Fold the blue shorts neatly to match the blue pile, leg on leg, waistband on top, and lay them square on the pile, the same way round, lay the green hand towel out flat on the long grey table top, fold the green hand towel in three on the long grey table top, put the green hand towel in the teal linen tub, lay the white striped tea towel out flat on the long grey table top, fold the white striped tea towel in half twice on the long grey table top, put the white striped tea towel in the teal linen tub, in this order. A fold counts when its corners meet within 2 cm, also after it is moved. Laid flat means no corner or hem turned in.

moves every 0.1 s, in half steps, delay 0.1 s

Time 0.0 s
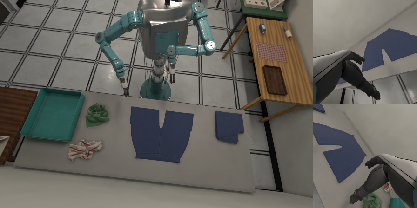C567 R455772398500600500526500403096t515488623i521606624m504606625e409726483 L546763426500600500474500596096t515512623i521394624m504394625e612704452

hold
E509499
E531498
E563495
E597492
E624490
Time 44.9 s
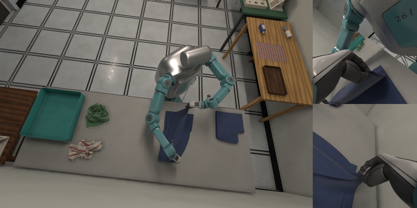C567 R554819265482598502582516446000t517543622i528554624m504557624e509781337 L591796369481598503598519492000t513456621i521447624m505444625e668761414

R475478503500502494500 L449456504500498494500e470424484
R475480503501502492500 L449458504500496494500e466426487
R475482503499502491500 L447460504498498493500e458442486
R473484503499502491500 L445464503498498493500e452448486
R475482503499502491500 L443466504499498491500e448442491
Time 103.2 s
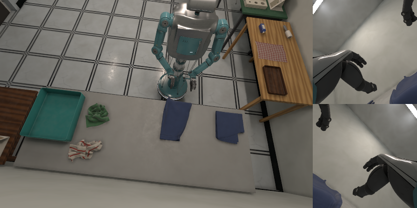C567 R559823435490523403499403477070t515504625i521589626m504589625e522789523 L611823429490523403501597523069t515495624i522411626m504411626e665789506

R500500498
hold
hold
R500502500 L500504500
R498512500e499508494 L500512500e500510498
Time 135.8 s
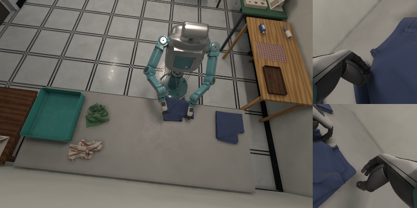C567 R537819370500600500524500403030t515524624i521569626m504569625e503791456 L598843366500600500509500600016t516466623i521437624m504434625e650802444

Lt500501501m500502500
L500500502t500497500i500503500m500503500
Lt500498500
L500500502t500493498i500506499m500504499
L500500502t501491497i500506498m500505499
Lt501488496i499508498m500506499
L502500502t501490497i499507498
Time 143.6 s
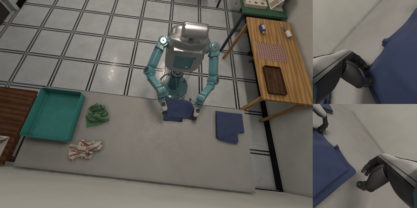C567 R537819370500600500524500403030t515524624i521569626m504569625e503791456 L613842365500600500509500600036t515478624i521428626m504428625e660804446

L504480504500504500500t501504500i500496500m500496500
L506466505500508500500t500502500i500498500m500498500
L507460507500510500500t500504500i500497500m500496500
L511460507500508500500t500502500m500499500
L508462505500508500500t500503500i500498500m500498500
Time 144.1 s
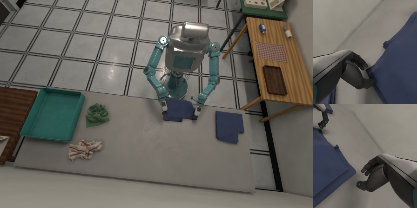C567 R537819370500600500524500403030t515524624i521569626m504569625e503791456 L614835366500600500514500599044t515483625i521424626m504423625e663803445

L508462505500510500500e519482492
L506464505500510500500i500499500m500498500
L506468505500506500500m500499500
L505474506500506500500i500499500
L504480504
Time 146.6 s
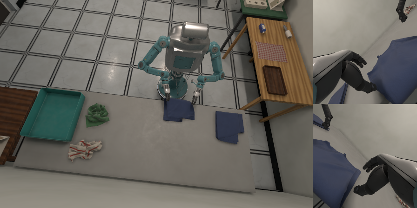C567 R547822405504588453512453412061t515509624i521585626m504585625e488814489 L610823399487588455527547584069t515495625i522411626m504411625e685818469

R517518559468504497500t500496500 L491508557470500507500e512528571
R515520557468504497500 L491510557469498509500e507530578
R515522555468502497500 L491516557469498509500e504528586
R515526553468502497500e518520595 L493524557469498509500e502524592
R512528551468502497500e526516592 L493530553469498509500
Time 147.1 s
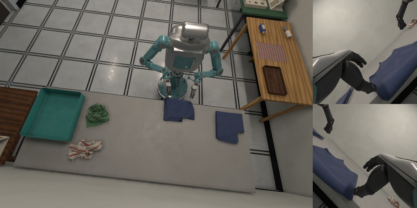C567 R551826419505571430508430430070t515505624i521589626m504589625e490823513 L608826414481571432522570568070t515496625i522411626m504411625e688825489

R512530547468502497500e532514588 L494534549469498509500
R509534539468502499500e535512573 L494538541469498509500
R509536531468502499500e528508550 L493538533469498509500
R506538520468502499500 L494540523469498509500
R503538510466502497500 L495540512469498509500
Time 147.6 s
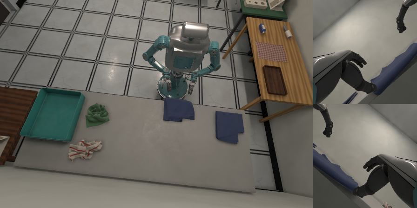C567 R554834430505548412505412452070t515504624i521589626m504589625e497827533 L606834424478548415514588546070t515496625i522411626m504411625e686829509

R502540504466502497500 L496542504469498509500
R502542502468502497500 L496542500469498509500
R500544500470502497500 L496542500471498509500
R500542500474502496500 L498540502475498508500
R500534500480502498500 L498534500478498506500
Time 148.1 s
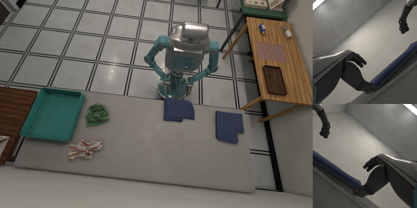C567 R554844430504520402502402480070t515504624i521589626m504589625e501830527 L605844425477521405506598520070t515496625i522411626m504411625e680832505

R502526500486502499500 L498528500484498503500
R502514500492500499500 L500516500492500503500
R500506500
hold
hold
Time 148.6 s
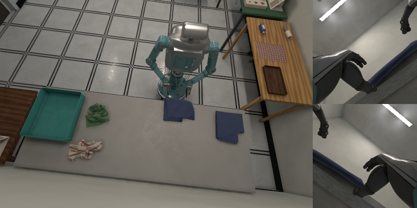C567 R555849430504511401501401489070t515504624i521589626m504589625e506832522 L605849425477511403503599510070t515496625i522411626m504411625e674833501

R499498490 L497502490
R498496478i500501500 L496502478i500499500
R499496464500502502500i500500499 L493504464t501496500i499501500m500502500
R498496456t500502500i500499500m500498500 L492506457500498500500t500499500
R500496450t500504500m500499500 L490504451t500496500
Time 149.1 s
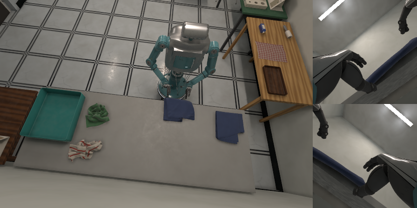C567 R554848425503511401501401489070t515504624i521589625m504589625e507832520 L604849420477511403503599511068t515494625i521411626m504412625e672834499

R499494446t500510500i500495501m500496500 L489502447t500489500i500507500m500504500
R500496450t500503500i500496500 L490502451t500497500i500503500m500503500
R498498456t500507500i500495500m500496500 L492502459t500497500i500503500m500505500
R499498470t500501500i500500499 L495500470t500499500m500501500
R500498480t500502500i500496500m500495500 L496498480t501491499i500505499m500502499
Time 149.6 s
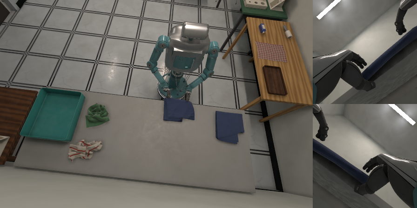C567 R554847413503511401502401489058t515511625i521584626m504585625e510833511 L602850408477511403503599510058t515489625i521416626m504416625e666834491

R499500488t500505500i500496500m500497500 L497500490t500498500i500504500m500503500
R499500492t500501500i500498500 L499500494t500493499i500505499m500505499
Rt500505500i500497500m500498500 Lt500503500i501500500m500502500
Rt500498500i500499500m500499500 Lt500503500
hold
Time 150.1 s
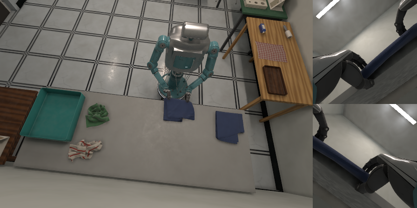C567 R554847410503511401501401489049t515516625i521580625m504580626e510833508 L601850405477511403503599511048t515483624i521421625m504421625e665833489

Ri500501500
Rt500502500i500497500m500497500 Lt500497500i500503500m500502500
Rt500504500i500498500m500498500 Li499502500m500501500
Rt500510499i500494499m500497499 Lt500491499i499505500m500502500
Rt500502500i500498500m500499500 Lt500499500i500501500m500500501
Rt500506499i500495499m500496499 Lt500495500i500504500m500502500
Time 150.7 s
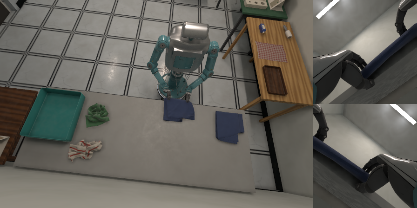C567 R554847410503511401501401489046t515517625i521578625m504578625e510833508 L601850405477511403503599511047t515483624i521422625m504421625e665833489

Rt500500501i500499500m500498500 Lt500500501i500502500m500502500
Rt500501500m500499500 Li500501500m500501500
Rt500507499i500495500m500498500 Lt500493499i500505500m500503500
Rt500502500i500496501m500496501 Lt500498500i500502500m500502500
Rt500502500m500496500 Lt500497500i500505500m500505500
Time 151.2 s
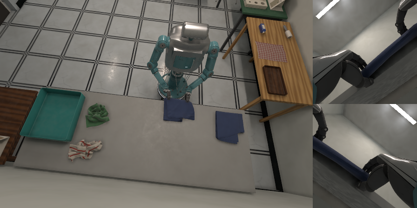C567 R554847410503511401501401489033t515525624i521571625m504574625e510833508 L601850405477511403503599511036t515477624i521427625m504424625e665833489

Rt500498500i500501500m500499500 Lm500505500
Rt500505499i500497499m500499499 Lm500505500
Rt500500501i500499500m500498500 Lt500494499i500504500m500501500
Rt500502500i500497500m500499500 Lt501487497i500508498m500503499
Rt500499500i500499500m500499500 Lt501483495i500511497m500504498
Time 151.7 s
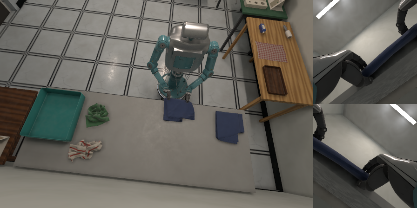C567 R554847410503511401501401489029t515526624i521569625m504571625e510833508 L601850405477511403503599511027t515473624i521432625m504430625e665833489

Rt500502500i500497500m500495500 Lt501485496i500510497m500506498
Rt500502500 Li500508498
Rt500499500i500501500m500499500 Lt500494498i499508498m500503500
Rt500506499i500496499m500499500 Lt500495499m500503500
Rt501511497i500492498m500498499 Lt500497499
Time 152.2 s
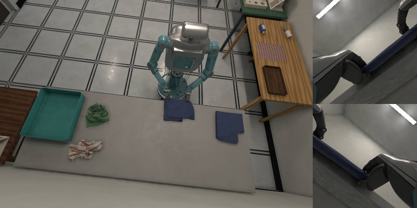C567 R554847410503511401501401489025t515527624i521567625m504567625e510833508 L601850405477511403503599510009t516459621i521437624m504435624e665833489

Rt501516495i499489497m500495498 Lt500496499
Rt501514495i499491497m500495498 Lt500493498i500510498m500504499
Rt501510497
Ri500494498 Lt501493498i500510497
Rt501508498i500493498m500498500 L500502498502500498500t501492498i500511497m500504499
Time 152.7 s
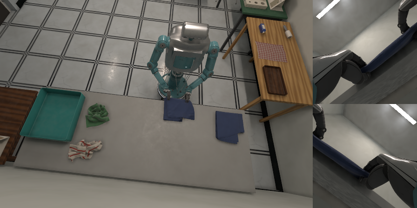C567 R554847410503511401501401489008t516539621i520559623m504563623e511833508 L601850405477511403503599510007t516459621i521438625m504436624e665833489

Rt501509497
Ri500492498m500497500 Lt500492497m500504499
Rt501509497m500496499 L500504500t500491497i499512496m500505499
Rt501510497i500491497
hold
Ri499491497m500497499 Li499513496m500505498
Rt501511496
hold
Ri500490497m500497499 Lt500491496m501506498
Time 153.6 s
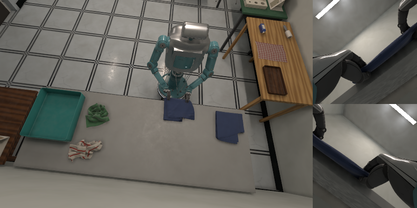C567 R554847410503511401501401489006t516539622i521559624m504561624e510833508 L601849405477511403504599510006t517458622i521438625m504437625e665833489

hold
R500492498 L500496498502500500500
R500484498502500500500m501496499 L500484498504500500500
R500474498504500500500 L502472498504500500500
R500466498506500499500e490498519 L502464496506500499500
R500460496508500499500t500512496i499490496 L499456494508500499500
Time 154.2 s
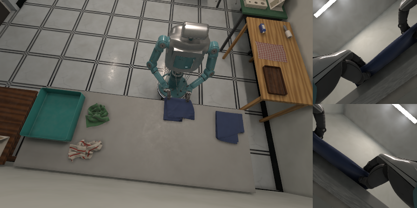C567 R554843409503513401501401487006t517539622i522559625m505560624e509832509 L601845405478513403504599513004t516459622i521440625m505439625e668833489

R498456496510500499500 L499452494508500499500
R497454494510500499500 L499450492510500499500e516500519
R499454492512500499500 L499450492512500499500e510502519
R499458490512500499500 L499454490512500499500t500490496
R499462490512500499500i499489497 L501460490512500499500
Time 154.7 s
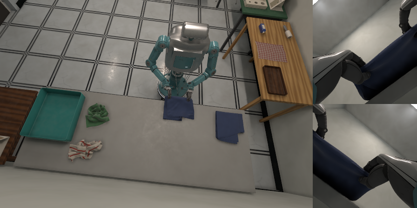C567 R554833408503522402500402478006t516539623i521559625m505560624e506832514 L601834403478522405505598521004t516459622i521440625m505439624e672833493

R499470492510500499500 L501466490510500499500
R499478494508500499500m500496499 L499474494508500499500
R500488498t501513496i499489496 L500486496
Rt501514495
L500498500
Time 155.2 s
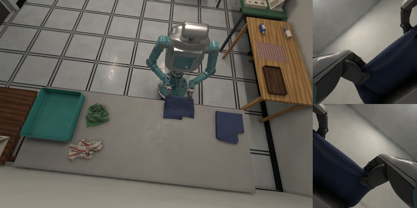C567 R554826406503530405500405470005t516538623i521558625m505559624e507832517 L601827401478530407506595530004t516459622i521440625m505439624e673833495

Ri500488496m500496499
hold
Rt501515495
Rm500495498
Ri499488495
R500494500t501516494 L500494500
R500486500e500486500 L500486500e500486502
R500476500e498472498 L500476502e500474502
R498466502e496462498 L502466502e498462502
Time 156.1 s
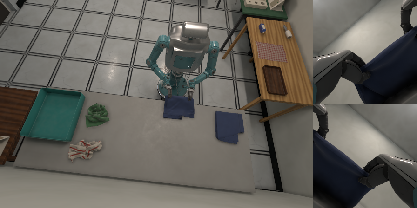C567 R554825406503530405500405470005t516538623i522558625m505558625e507832517 L601825401478530407506595529004t516459622i521440625m505439624e672832495

R498460502e498458498 L500460502e498458504
R500450500e498454498 L500450500e498456504
R500446500e500456500 L500446500e498456504
R500448500e500456500 L500448500e498456502
R500454500e500456500 L500456502e498456502
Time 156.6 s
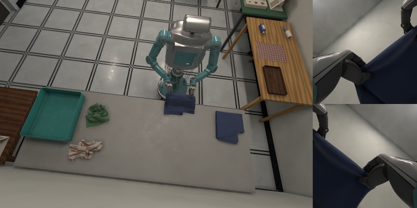C567 R554812406503530405500405470005t517538623i522558625m505558625e507821516 L601812401478530407505595529004t516459622i521440625m505439624e672821496

R500458500e500456500 L500458500e498456502
R500460500e502456500 L500460500e498456502
R500458500e502456500 L500458500e498456502
R500456500e500456500 L500456502e498456502
R500458502e500456500 L500458500e498456502
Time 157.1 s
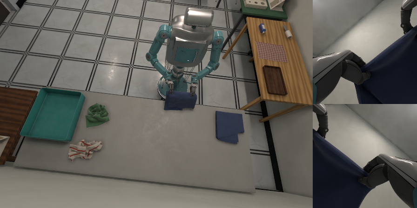C567 R554800406503530405500404470005t516538623i522558625m505558625e507809516 L601801401478530407505595529004t516459622i521440625m505439624e671810497

R500458502e500456502 L500458500e498456502
R500460500e502456500 L500458500e498456502
R500460500e502456500 L502460500e500456502
R500458500e500456500 L502460500e500456502
R500460500e500456500 L500460500e500456500
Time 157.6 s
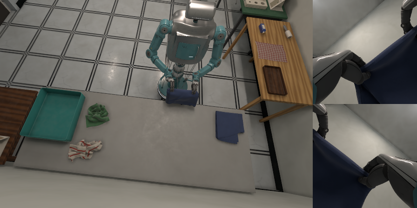C567 R554791406503530405500405470005t516538623i522558625m505558625e507797517 L601791401478530407505595529004t516459622i521440625m505439624e671798497

R500458500e500456500 L500458500e498456500
R500458500e502456502 L500458500e498456502
R498458500e502456502 L500458502e498456502
R498458500e500456500 L500458502e500456502
R500458500e500456500 L500458500e500456500
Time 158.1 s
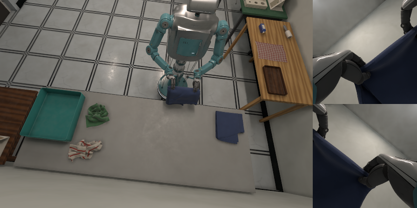C567 R554779406503530405500405470005t516538624i522558625m505558625e507786517 L601779401478530407505595529004t516459622i521440625m505439624e671786497

R500458500e500456500 L500458500e498456500
R500458502e500456500 L500458500e498456502
R500458502e500456500 L500458500e498456502
R500462500e500456498 L500462500e500456500
R500470500e500456498 L500470500e500456500
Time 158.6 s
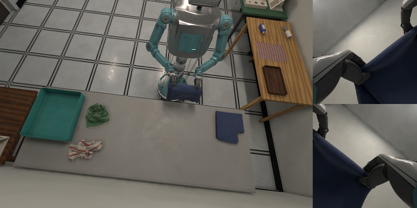C567 R554769406503530405500405470005t516538623i522558625m505558625e507774517 L601769401478530407505595529004t516459622i521440625m505439624e670775498

R500478500e500466498 L502478500e500466500
R500488500e500482500 L500488500e500482500
hold
hold
hold
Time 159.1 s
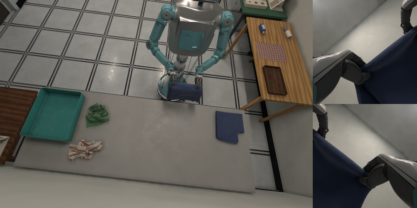C567 R554764406503530405500405470005t516538624i522558625m505558625e507767516 L601765401478530407506595529004t516459622i521440625m505439624e670768498

hold
hold
hold
hold
hold
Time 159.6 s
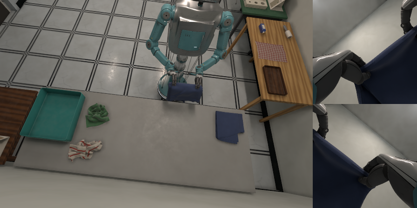C567 R554764406503530405500405470005t516538624i522558625m505558625e507767517 L601764401478530407506595529004t516459622i521440625m505439624e670768498

hold
hold
hold
hold
hold
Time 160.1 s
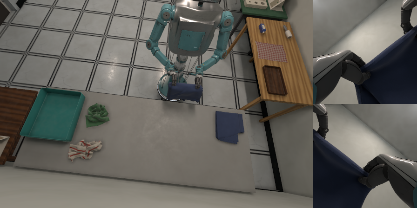C567 R554764406503530405500405470005t516538623i522558625m505558625e507767517 L601764401478530407506595529004t516459622i521440625m505439624e670768498

hold
hold
hold
hold
hold
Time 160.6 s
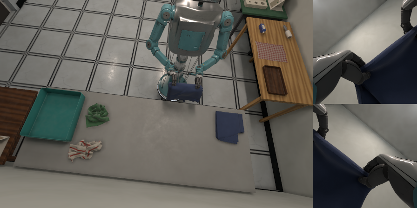C567 R554764406503530405500405470005t516538624i522558625m505558625e507767517 L601764401478530407506595529004t516459622i521440625m505439624e670768498

hold
hold
hold
hold
hold
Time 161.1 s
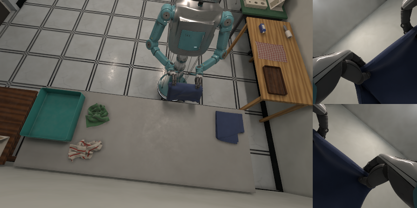C567 R554764406503530405500405470005t516538624i522558625m505558625e507767517 L601764401478530407506595529004t516459622i521440625m505439624e670768498

hold
hold
hold
hold
hold
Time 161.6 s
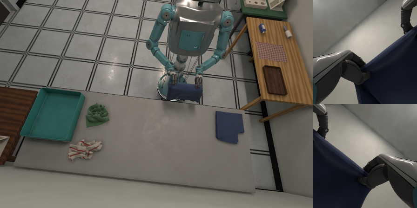C567 R554764406503530405500405470005t516538623i522558625m505558625e507767517 L601764401478530407506595529004t516459622i521440625m505439624e670768498

hold
hold
hold
hold
hold
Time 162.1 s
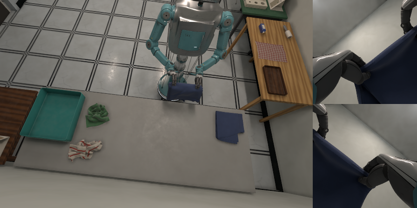C567 R554764406503530405500405470005t516538624i522558625m505558625e507767517 L601764401478530407506595529004t516459622i521440625m505439624e670768498

hold
hold
hold
hold
hold
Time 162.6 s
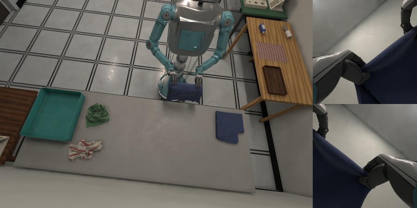C567 R554764406503530405500405470005t516538624i522558625m505558625e507767517 L601764401478530407506595529004t516459622i521440625m505439624e670768498

hold
B500504497
B501511493
B502518488
B503525484
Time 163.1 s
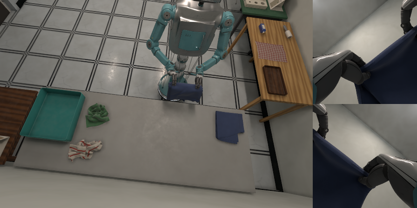C567 R554764406502530405499405470005t516538623i522558625m505558625e509767517 L601764401477530407506595529004t516459622i521440625m505439624e672768497

B503531480
B504537476
B505542472
B506548469
B507553466
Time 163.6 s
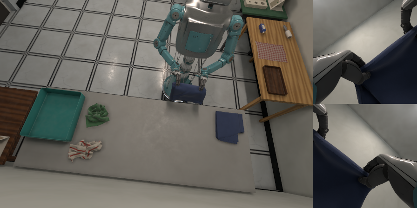C567 R561764406495530405497405470005t516538623i522558625m505558625e525767520 L608764397470530409508595529004t516459622i521440625m505439624e686768486

B507557463
B508561460
B508564457
B509567456
B509569455
